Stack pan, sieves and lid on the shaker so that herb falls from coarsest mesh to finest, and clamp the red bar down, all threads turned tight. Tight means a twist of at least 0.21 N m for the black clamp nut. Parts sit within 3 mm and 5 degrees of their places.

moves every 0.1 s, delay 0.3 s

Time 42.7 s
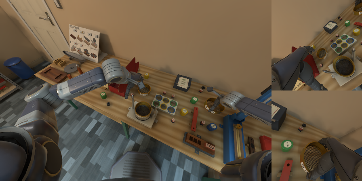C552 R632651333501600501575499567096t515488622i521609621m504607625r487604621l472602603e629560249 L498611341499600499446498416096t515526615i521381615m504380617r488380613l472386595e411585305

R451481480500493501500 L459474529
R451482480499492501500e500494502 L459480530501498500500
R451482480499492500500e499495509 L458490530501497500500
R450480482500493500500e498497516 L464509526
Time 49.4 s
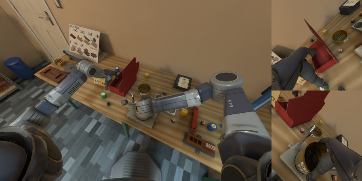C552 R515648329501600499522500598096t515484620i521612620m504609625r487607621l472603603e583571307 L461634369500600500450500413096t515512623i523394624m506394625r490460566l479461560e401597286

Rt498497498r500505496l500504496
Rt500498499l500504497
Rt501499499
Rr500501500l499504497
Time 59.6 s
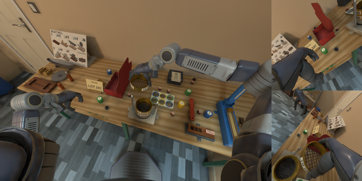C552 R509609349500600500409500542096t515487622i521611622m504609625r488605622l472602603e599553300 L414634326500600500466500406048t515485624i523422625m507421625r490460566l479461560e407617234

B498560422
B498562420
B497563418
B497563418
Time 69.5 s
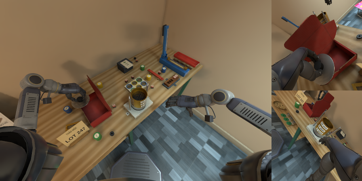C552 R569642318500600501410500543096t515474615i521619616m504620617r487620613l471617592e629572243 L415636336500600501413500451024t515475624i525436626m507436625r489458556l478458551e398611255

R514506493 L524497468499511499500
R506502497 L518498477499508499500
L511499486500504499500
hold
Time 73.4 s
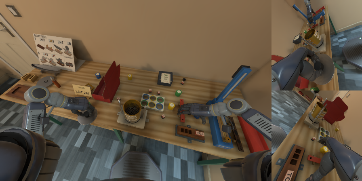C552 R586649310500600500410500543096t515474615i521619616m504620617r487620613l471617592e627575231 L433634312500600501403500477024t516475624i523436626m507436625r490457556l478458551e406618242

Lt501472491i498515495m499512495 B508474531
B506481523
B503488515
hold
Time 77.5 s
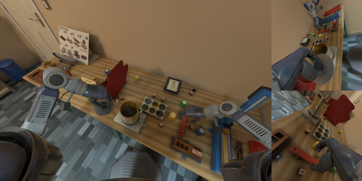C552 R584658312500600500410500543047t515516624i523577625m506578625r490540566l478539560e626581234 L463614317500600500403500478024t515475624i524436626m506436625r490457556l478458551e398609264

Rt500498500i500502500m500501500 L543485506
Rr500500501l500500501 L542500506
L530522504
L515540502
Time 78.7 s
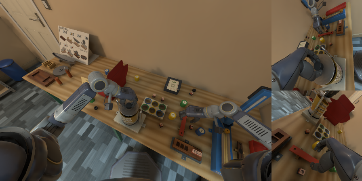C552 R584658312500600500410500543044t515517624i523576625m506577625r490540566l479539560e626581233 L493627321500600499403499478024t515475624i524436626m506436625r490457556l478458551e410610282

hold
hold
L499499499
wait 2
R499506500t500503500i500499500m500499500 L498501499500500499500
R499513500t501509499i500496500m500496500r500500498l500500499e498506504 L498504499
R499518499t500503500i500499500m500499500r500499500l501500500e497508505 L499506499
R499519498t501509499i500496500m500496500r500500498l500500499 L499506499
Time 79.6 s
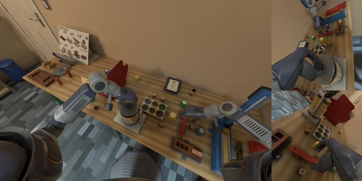C552 R584658312500600500410500543044t515517624i523576625m506577625r490540566l479539560e626581233 L493627321500600499403500478024t515475624i524436626m506436625r490457556l478458551e409611281

R499517499t500496500i500501500m500500501r500500501l500500501 L499506499
R499514499500501500500 L499506499
R499510499t499494501m500501500 L500506499
R500507499 L500505499
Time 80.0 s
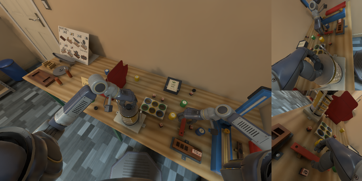C552 R584667312500600500410500543033t516525624i523572625m506573625r490540565l479539559e625585235 L492630321500600499403500478024t515475624i524436626m506436625r490457556l478458551e410612279

hold
L499500499
hold
hold
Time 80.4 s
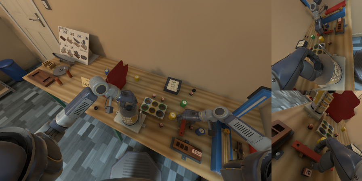C552 R584671312500600500410500544040t515519624i523574625m506574625r490540566l478539560e623588235 L493633321500600499403500478024t515475624i524436626m506436625r490457556l478458551e410614277

Rt500505500i500496500m500496500 Lt502479494i499511496m499509496
Rt500506500m500495500 Lt501493499i500504499m500503499
Rt500506500i500496500m500495500 Lt500501500i500499500m500499500
Rt500505500i500496500m500495500 Lt500502500i499498500m500498500
Rt500505500i500496500m500495500 L499500499t500503500i499496500m500497500
Rt500505500i500496500m500495500 Lt500503500i499496500m500496500
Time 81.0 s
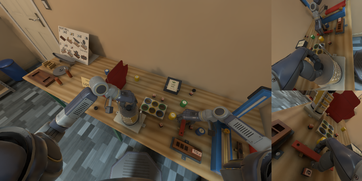C552 R584671312500600500410500544034t515523625i523571625m506571625r490540566l478539560e623588235 L493633321500600499403500478025t515476624i524436626m506436625r490457556l478458551e410614277

Rt500500499i500495500m500498500 Lt500510500i500487500m500488500r500502503l501502502
Rm500500499 Lt500507500i500489500r500501503l501503503
Rt500503499i500500499m500498499 Lt500504500r500502507l500501504
Rt501515497i500497499m500494498r500500498l501500498 Lr500500504l500501503
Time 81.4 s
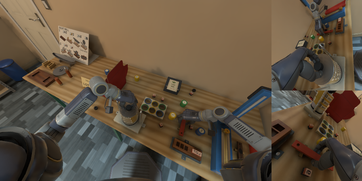C552 R584671312500600500410500544024t515527625i523567625m506566626r490540566l478539560e623588235 L493633321500600499403500478032t515479624i523432626m506433625r490457556l478458551e410614277

Rt502525493i499492497m499489496r500500497 Lt500499500r500500503
Rt503529489i498487496m499486494r500500497l501500497 Lr500500502l501500502
Rt503527490i498486496m499485494r500500497 L499498499r500500502l501500502
Rr500500497l501500497 L499491499r500500502
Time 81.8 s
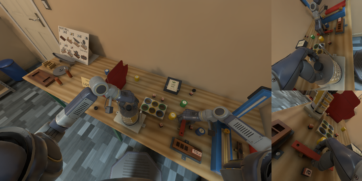C552 R584671312500600500410500544023t515528624i524565625m507565625r490540566l479539560e623588235 L493633321500600499403500478049t515486624i523421626m506422626r490459562l478460555e410614277

R499498499r500500497 L499480499r500500502l500500502
R499491499r500500497l500500498 L499466499
R500481499500501500500r500500497l500500498 L496458500500499500500r500501501l500500502
R500467500500507500500e508479494 L482462504500498500500r500501501
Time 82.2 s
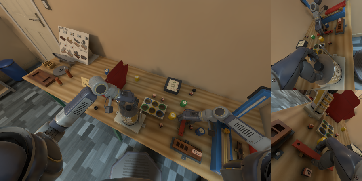C552 R584671312500600500410500544020t515530624i524565625m506565625r490540562l479539556e623588235 L492631321500600499403500478048t515485624i523421626m506422626r490459564l479461558e410613278

R499456499500513500500t502527490r500501498l500501498e510470488 L465472510500498500500
R498449498500517500500e509465484 L453486513500498500500
R497448499500518500500e507464485 L447496514500498500500
R494450500500518500500r499501499l500501499e505464490 L446501516500498500500
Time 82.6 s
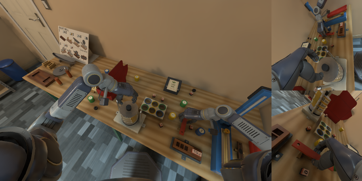C552 R584663312500600500412500548020t515529624i524565625m506565625r491540559l479539553e625584233 L489616322500600499403500476048t515485624i523421626m506422626r490460566l478461560e407606285

R489455500500518500500e504462495 L447502517
R482461501500519500500e503460504 L447502516500499500500
R475467502500519500500r500501499l500501499e502466511 L447501516500498500500
R467473502500518501500e502487514 L448503515500498501500
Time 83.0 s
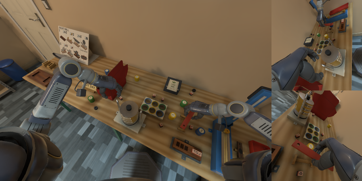C552 R583642312500600500427500569020t515529624i524565625m506565625r490541557l479541552e629568227 L468612329501600499404501473048t515485624i523421626m506422626r490460566l478461560e400604278

R461479502500517501500e502507523 L450506514501498501500
R456484503500518500500 L454516514
R452487505500519500500 L459528512500499501500
R449488506500520501500 L471541508500499501500e503509489
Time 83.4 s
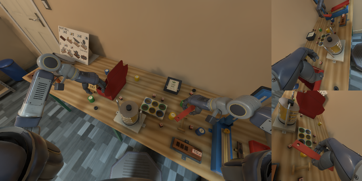C552 R573627313501600500449500586020t515529624i524565625m506565625r490542556l478542551e630555230 L445613336501600499404501471048t515485624i523421626m506422626r490460566l478461560e395602272

R449488505501520501500 L483549505e508514488
R449488504501519500500 L493553502e512517489
R449488504500519500500e448509592 L498554499e514518490
R448489504499519500500e436499586 L500552498e514517492
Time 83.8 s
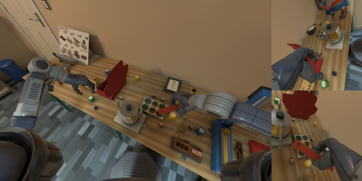C552 R552621315500600499473501596020t515529624i524565625m506565625r490542556l478542551e629565253 L428625342500600500405500469048t515485624i523421626m506422626r490460566l478461560e395603267

R448489504500518500500e427494573 L501548499e513514494
R448488503500518500500e423483559 L501538499e510509497
R448488503500518500500e424469545 L501525498
R448488503500518500500e423461532 L501512498
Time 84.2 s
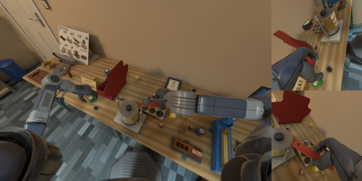C552 R530616318500600500502500600020t515529624i524565625m506565625r490542556l478542551e608570291 L426648342500600500405500469048t515485624i523421626m506422626r490460566l478461560e400611262

R450490502500518500500e428461519 L500503499
R458499501501515500500e440471509
R467511501501511500500e452480502
R482517501500507501500e470487499
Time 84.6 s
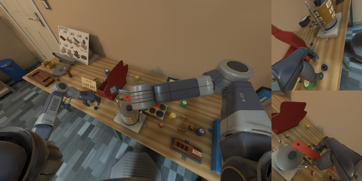C552 R508612320500600500529500596020t515529624i524565625m506565625r490542556l478542551e575559311 L427661342500600500405500469048t515485624i523421626m506422626r490460566l478461560e404614261

R494518500e488492499
R500511499e495495499
hold
R501500498
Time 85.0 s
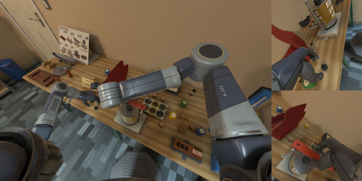C552 R493615321501600500546499589020t515529624i524565625m506565625r490542556l478542551e555548313 L427661342500600500405500469048t515485624i523421626m506422626r490460566l478461560e404614261

hold
R501499499
hold
L502499499
L503499499
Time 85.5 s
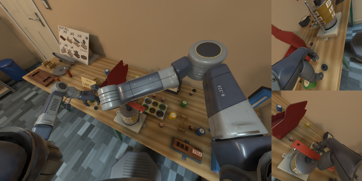C552 R492618321500600500546500589020t515529624i524565625m506565625r490542556l478542551e553547313 L427661342500600500405500469048t515485624i523421626m506422626r490460566l478461560e404614261

hold
hold
hold
R502504499500499500500
R502508498
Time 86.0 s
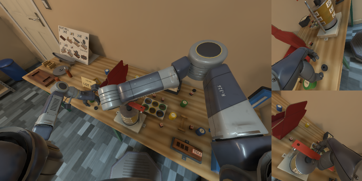C552 R492618321500600500546500589020t515529624i524565625m506565625r490542556l478542551e553547313 L427661342500600500405500469048t515485624i523421626m506422626r490460566l478461560e404614261

R502509498
R501508499
R501508499
R501507499499500500500
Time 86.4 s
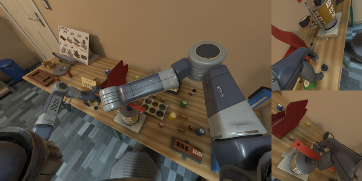C552 R493620321500600500545500589020t515529624i524565625m506565625r490542556l478542551e553548313 L427661342500600500405500469048t515485624i523421626m506422626r490460566l478461560e404614261

R501503499
hold
hold
hold
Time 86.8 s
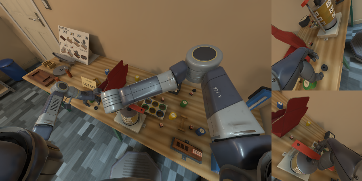C552 R493624321500600499545501589020t515529624i524565625m506565625r490542556l478542551e553551314 L427661342500600500405500469048t515485624i523421626m506422626r490460566l478461560e404614261

Rt502526490m500485493r500501500
R502499499
hold
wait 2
R501504499
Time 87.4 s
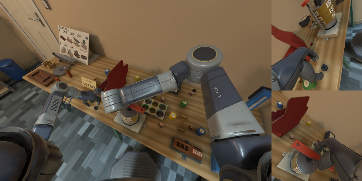C552 R493624321500600499545501589020t515529624i524564625m507564625r490543556l478542551e553551314 L427661342500600500405500469048t515485624i523421626m506422626r490460566l478461560e404614261

R501509499
R501512499
R501511499e497502500
R501506499e498500500
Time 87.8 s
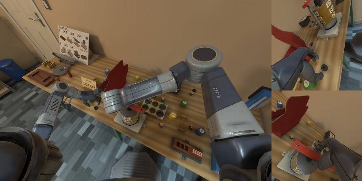C552 R493625321500600499545501589020t515529624i524564625m507564625r490543556l478542551e553551314 L427661342500600500405500469048t515485624i523421626m506422626r490460566l478461560e404614261

hold
hold
hold
Rt501514496i499494498m499492497 Lt500497500i500502500m500502500
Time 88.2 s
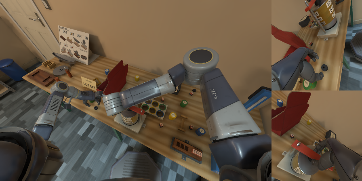C552 R493629321500600499545501589020t515529624i524564625m507564625r490543556l478542551e552553314 L427661342500600500405500469048t515485624i523421626m506422626r490460566l478461560e404614261

Rt500501500i500500501m500499500 L500499499t501491499i500505499m500505499r500500498l501500498
Rt500499500i500502500m500502500 Lt500496500i500503500m500502500r500500499l501500500
Rt500498500i500503500m500503500 Lt500501500i501500500r500500501
Rt500497500i500504500m500504500 Li500499500r500500501l500500501
R501498499t500492500i500507500m500507500r500499502l500499501
R501491499t500489500i500508500m500509500r500498504l501497503
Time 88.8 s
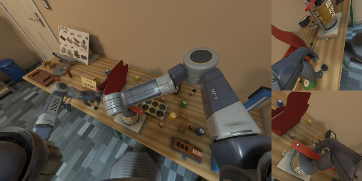C552 R493629321500600499545501589024t515527625i524566626m507566625r490543556l478542551e553553314 L427661342500600500405500469039t515479624i523425625m506425625r490460565l479461559e404614261

R502484499501499500500m499507500r500499503l500499504
R510479503500497499500t500497500r500499506l500499503
R520480507499495497500m499501500l500499505
R533491514500494496500i500501500r500499505e533486497
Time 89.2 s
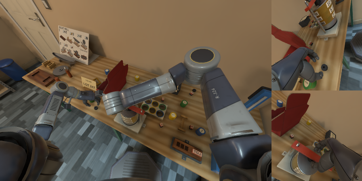C552 R493626321500600499545501589041t515518624i524574625m507574625r490541559l478540553e553552314 L427661342500600500405500469043t515482624i523424625m506424625r490460566l479461560e404614261

R543504519500494495500t500501500r500500502l501500504e539489495
R547510521499494495500r500500502l501500502e542494493
R547511521499494496500e542495490
R548511520500494496500e540494487
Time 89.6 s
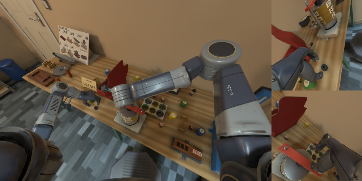C552 R504621326505600499538499593045t515517624i524576625m506577625r490540565l478539558e562547313 L427661342500600500405500469043t515482624i523424625m506424625r490460566l479461560e404614261

R548510520500494495500e538494485
R547510521500494495500e533496485
R547510521500494495500e531496484
R547511521500494496500e529496483
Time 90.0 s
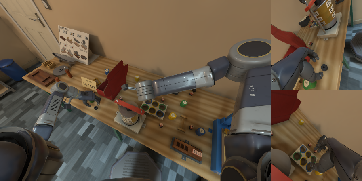C552 R525626335512599499529498596044t515517624i524576625m506577625r490540566l479539560e580544308 L427661342500600500405500469043t515482624i523424625m506424625r490460566l479461560e404614261

R547511521500494496500e525496483
R547510521500494495500
R547510520500494495500
R547510520500494496500e518500485
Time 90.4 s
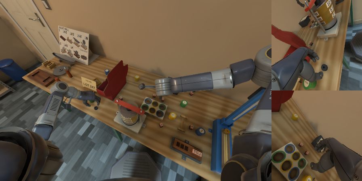C552 R545631345519598499520497598044t515517624i524576625m506577625r490540566l479539560e594542301 L427661342500600500405500469043t515482624i523424625m506424625r490460566l479461560e404614261

R547511520500494496500e515500487
R546510521500494495500e517508487
R546511521500494495500e519516486
R547511521500494496500e518518485
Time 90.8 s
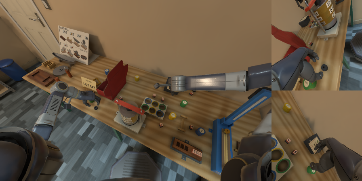C552 R566636354526597501510497599044t515517624i524576625m506577625r490540566l479539560e604541294 L427661342500600500405500469043t515482624i523424625m506424625r490460566l479461560e404614261

R547510520500494496500e515518487
R546510520500494495500e513520488
R546510520500494495500e509520492
R546511521500494495500e506520494
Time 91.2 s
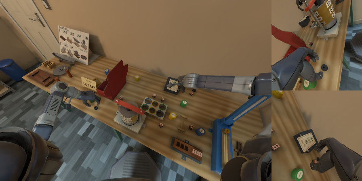C552 R586640364532595502501497600044t515517624i524576625m506577625r490540566l479539560e611546288 L427661342500600500405500469043t515482624i523424625m506424625r490460566l479461560e404614261

R547510521500494495500e503520498
R546511520500493495500e501524499
R545512520500493495500
R538520517500495496500e492529507
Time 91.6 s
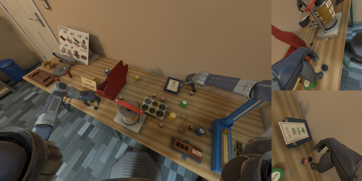C552 R607645373539592505492499600044t515517624i524576625m506577625r490540566l479539560e615554284 L427661342500600500405500469043t515482624i523424625m506424625r490460566l479461560e404614261

R528526513501496497500e490535507
R516527506
R506520502500499499500
R501510499
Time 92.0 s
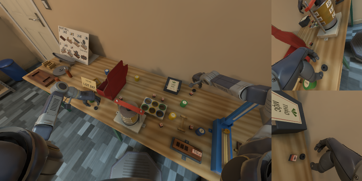C552 R625653382544590507484500599044t515517624i524576625m506577625r490540566l479539560e614564285 L427661342500600500405500469043t515482624i523424625m506424625r490460566l479461560e404614261

hold
hold
hold
hold
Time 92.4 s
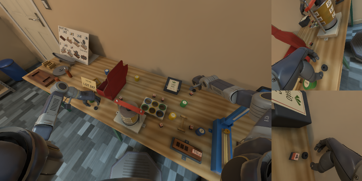C552 R628661383544589508482500598044t515517624i524576625m506577625r490540566l479539560e611573287 L427661342500600500405500469043t515482624i523424625m506424625r490460566l479461560e404614261

hold
R498499499
L499500499
hold
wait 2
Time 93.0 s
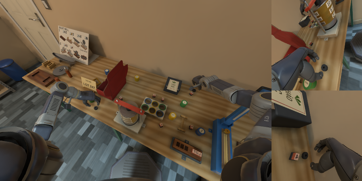C552 R628661383545589508482500598044t515517624i524576625m506577625r490540566l479539560e611573287 L427661342500600500405500469043t515482624i523424625m506424625r490460566l479461560e404614261

R498506497t500503500i500498500m500499500 L501506499t500497500i500501500m500502500
R497513497t501509498i499495499m500496499r500500498l500501499 L501513498t501492499i500503500m500504499r500500498l500500498
R498517497t500504500i500498500m500498500r499500500l500501500 L501517498t500497500i500501500m500502500r500500499l500500499
R500515498t500499500r500500501 L501519499t500501500m500499500r500500501l501500500
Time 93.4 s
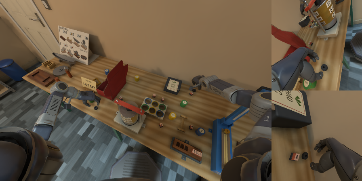C552 R628661383545589508482500598044t515517624i524576625m506576625r490540566l479539560e611573287 L426661342500600500405500469043t515482624i523424625m506424625r490460566l479461560e404614261

R499514499r500500501l500500501 L500517499r500500501l500500501
R499512499 L500514499l500500501
R500510498 L500511499
R499508498 L500507499
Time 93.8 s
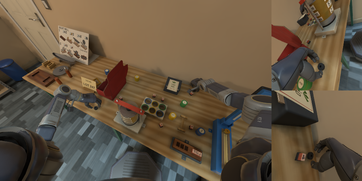C552 R628668382545589508482500598038t515521624i524574625m506574625r490540566l479540560e609578287 L427669342500600500405500469038t515479624i523425625m506426625r490460566l479461559e406616261

R499505499
R499503499 L500500499
R500503498i500501500
Ri500502500
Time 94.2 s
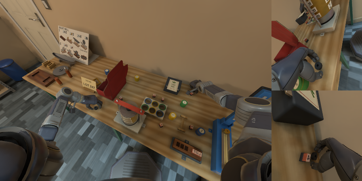C552 R627672383545589508482500598040t515520624i524574625m506574625r490540566l479539560e606582288 L427673342500600500405500469040t515480624i523425625m506425625r490460566l478461560e407617261

hold
Ri501503501
hold
hold
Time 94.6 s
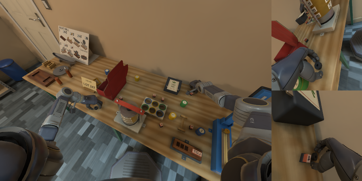C552 R628673383544589509482500598039t515520624i523573625m506574625r490540566l479539560e605584289 L427674342500600500405500469040t515480624i523425625m506425625r490460566l478461560e407617261

Rt500505500i501497500m500495500 Lt500495500i500504500m500505500
Ri500496500
Rm500495500 Li500504500m500505500
Rt500503500i500496500m500495500 Lt500497500i500504500m500505500
Rt500503500i500496500m500495500 Lt500497500i500504500m500505500
Rt500503500i501496500m500495500 Lt500497500i500504500m500505500
Rt500504500i501495500m500495500 Lt500497500i500504500m500505500
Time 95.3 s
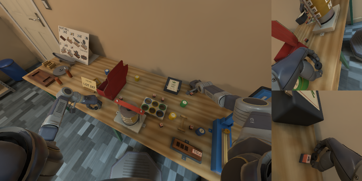C552 R627673383544589509482499598031t515524624i523571625m506570625r490540566l479539560e605584288 L427674342500600500405500469031t515476624i523429625m506430625r490460566l478461560e407617261

Rt500499500i500495500m500500499 Lt500501500i500504500m501500500
Ri500494500m500501500 Li500505500
Ri500493500 Lt500495499i500502500m500503499
R500503496499500499500i500493499 Lt501483496i499505498m499509497r500500498l501499498
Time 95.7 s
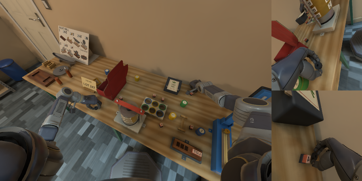C552 R628672383544589509482499598026t515526624i524570626m506565626r490540566l479539560e605584289 L427673342500600500405500469024t515474624i523434625m506435626r490460566l478461560e407617261

Ri500492499 Lt502481495i499505498r500500497
Ri500492499 Lt501485496r500500497l501500497
Rt500505499i500496499m500497499 Lt501484496i499507498m500509497r500500497l501500497
Rt501516496i499493497m500492497r500500498l500500498 Lt501481494i499509497m500510496r500500497
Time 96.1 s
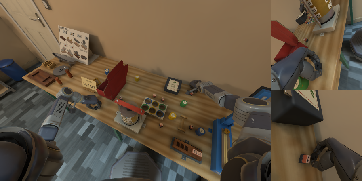C552 R628672384545589509482499598026t515525624i523566626m506566626r490540566l479539560e605583289 L427673342500600500405500469022t515473624i524436625m506437625r490460566l479461559e407617261

Rt502527492i498488495m499488495r500500497 Lr500500497l500500498
Rt503528491i498485495m499488495r500500497l501500497 Lt501479493i499510497m500512495r500500497l500500498
Rm499487495r500500497 Ll500500498
R500498496i498485495r500500497l501501498 L500495499t502479493i498510497r500499497l500499498
